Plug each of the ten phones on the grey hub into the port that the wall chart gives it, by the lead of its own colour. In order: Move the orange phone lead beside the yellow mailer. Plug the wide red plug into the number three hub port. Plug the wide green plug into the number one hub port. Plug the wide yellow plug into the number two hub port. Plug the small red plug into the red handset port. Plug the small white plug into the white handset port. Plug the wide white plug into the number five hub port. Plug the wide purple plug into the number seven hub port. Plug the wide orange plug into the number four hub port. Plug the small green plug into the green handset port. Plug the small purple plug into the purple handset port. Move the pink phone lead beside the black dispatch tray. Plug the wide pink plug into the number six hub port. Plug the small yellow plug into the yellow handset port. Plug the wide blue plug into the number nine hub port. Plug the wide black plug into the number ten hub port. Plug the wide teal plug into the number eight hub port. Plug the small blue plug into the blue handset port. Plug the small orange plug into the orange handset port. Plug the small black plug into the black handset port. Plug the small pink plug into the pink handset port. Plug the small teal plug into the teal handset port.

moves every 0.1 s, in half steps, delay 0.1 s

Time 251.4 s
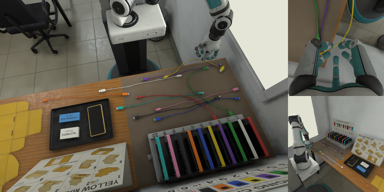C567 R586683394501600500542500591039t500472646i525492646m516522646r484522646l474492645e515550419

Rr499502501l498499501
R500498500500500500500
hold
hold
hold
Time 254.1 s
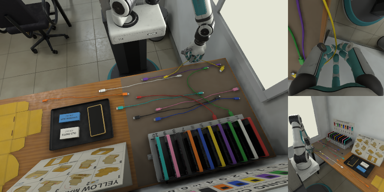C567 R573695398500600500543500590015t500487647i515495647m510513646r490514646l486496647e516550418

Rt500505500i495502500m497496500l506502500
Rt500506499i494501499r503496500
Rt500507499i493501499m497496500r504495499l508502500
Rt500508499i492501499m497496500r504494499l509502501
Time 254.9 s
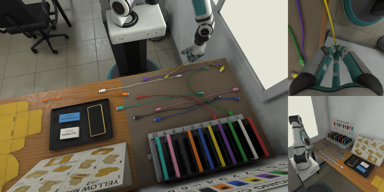C567 R573695398500600500543500590007t500489649i512497651m505507650r492513649l491497651e516550418

Rt500506497i493502496r503494497l507502497
Rt500509495i487503494m494491494r506490494l512504494
Rt500512493i482504491m491487491r509486491l517506491
Rt500514492i480505489m490485489r510483489l520506489
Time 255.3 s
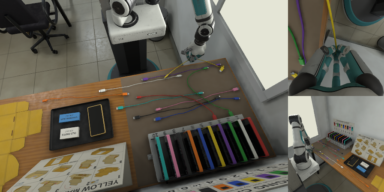C567 R573695398500600500543500590007t500489649i512497649m504507651r492513649l491497651e516550418

hold
hold
Rr509486491
hold
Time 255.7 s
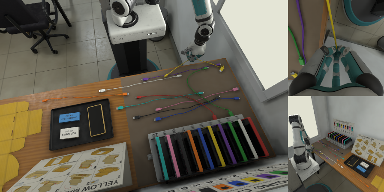C567 R573695398500600500543500590004t500491648i510499649m504508650r493511648l493499651e516550418

hold
hold
hold
hold
R498486500
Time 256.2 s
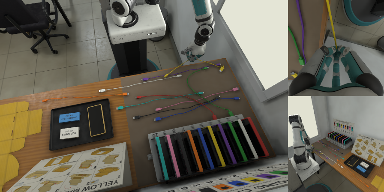C567 R573695398500600500543500590004t500491648i510499649m504508650r493511648l493499651e516550418

R498474500
R499462496
R501456489
R508452475
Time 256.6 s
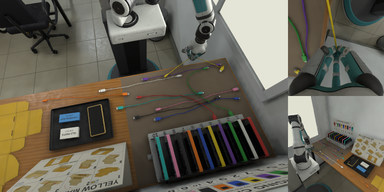C567 R573689397500600500543500590004t500491648i510499649m503508650r493511648l493499651e511547420

R515454468
R511470477
R504488491
hold
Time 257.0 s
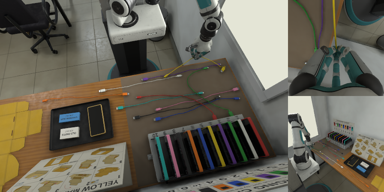C567 R575682392500600500543500590004t500491648i510499649m503507650r493511648l493499651e509546419

hold
hold
hold
R503496481500498500500
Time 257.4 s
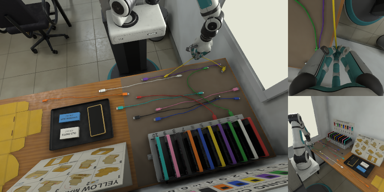C567 R575682392500600500543500590004t500491648i510499649m503507650r493511648l493499651e509546419

R512492456500494500500
R518490438500492500500
R522490431500490500500
R523488426500490500500
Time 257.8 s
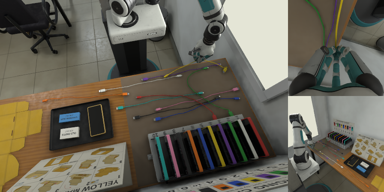C567 R579680381500600500539500592004t500491648i510499649m503507650r493511648l493499651e512549414

R523488424500490498500
R521488427500490498500
R523488428498490500500
R527490427498488500500
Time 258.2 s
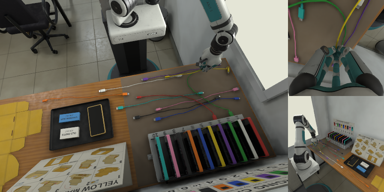C567 R583679367500600501533499595004t500491648i510499649m503507650r493511648l493499651e514552408

R527492427500488500500
R530492429500488500500
R530492431498488499500
R533492432498488499500
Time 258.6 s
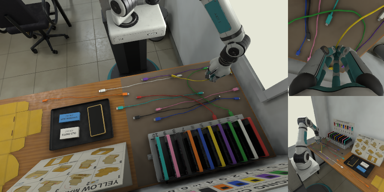C567 R591677349500600501523499597004t500491648i510499649m503508650r493511648l493499651e521561398

R535494432500488500500
R535494432500486500500
R530494431498486499500
R526492430498488499500
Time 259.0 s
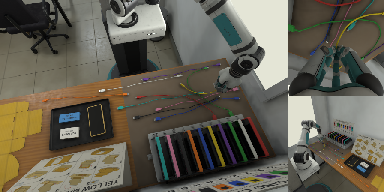C567 R599676333499600501513500599004t500491648i510499649m503508650r493511648l493498651e526572390

R520492431500488498500
R512494441500490498500
R505494455500492498500
R502494467498494500500
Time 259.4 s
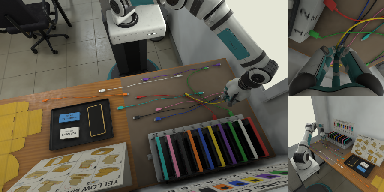C567 R603675319500600501505499600004t500491648i510499649m503508650r493511648l493498651e529583383

R500494475498496500500
R499496488
R497498497500498498500
hold
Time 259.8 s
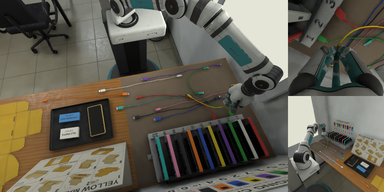C567 R603674315500600500502500600004t500491648i510499649m503508650r493511648l493498651e529587381

hold
hold
hold
hold
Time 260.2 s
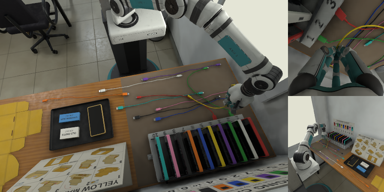C567 R603675315500600500501500600004t500491648i510499649m503508650r493511648l493498651e529586381

R487496522500506500500
R474494544500512500500
R463490559500514500500
R457492566500518500500
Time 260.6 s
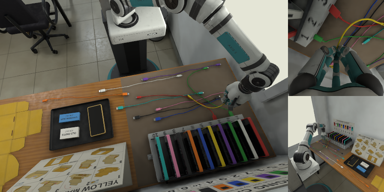C567 R601674319500600500506500600004t500491648i510499649m503508650r493511648l493498651e527580384

R456494571500520500500
R456494571500518502500
R456496571500518502500
R454498571500520500500
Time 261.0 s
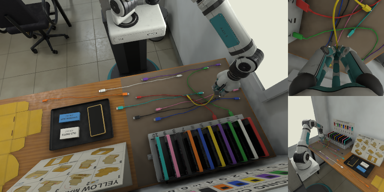C567 R591673336500600500521500598004t500491648i510499649m503508650r493511648l493498651e519563395

R453502569502516500500
R453506569502512500500
R453510567500512502500
R453510567500512502500
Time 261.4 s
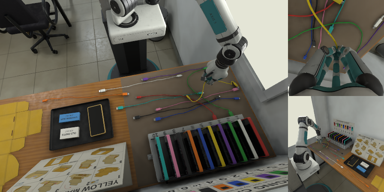C567 R581675351500600500532500595004t500491648i510499649m503508650r493511648l493498651e513553403

R453512567500512500500
R450514564500512500500
R446518555502510500500
R446518546502508500500
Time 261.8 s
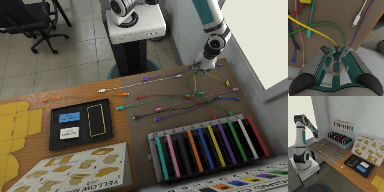C567 R570678365500600499541501591004t500491648i510499649m503507650r493511648l493499651e507548409

R455514534
R470510522500502500500
R484506510500502502500
hold
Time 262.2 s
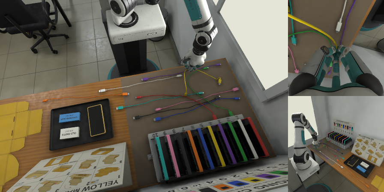C567 R562682371500600500544500590004t500491648i510499649m503507650r493511648l492499651e504546411

hold
hold
hold
hold
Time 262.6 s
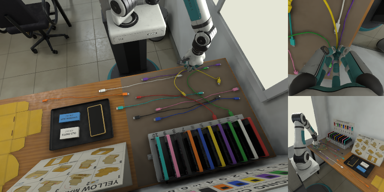C567 R562682371499600500544500590004t500491648i510499649m503507650r493511648l492499651e504546411

hold
hold
hold
hold
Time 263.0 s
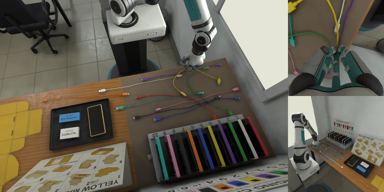C567 R562682371499600500544500590004t500491648i510499649m503507650r493511648l492499651e504546411

hold
hold
hold
hold
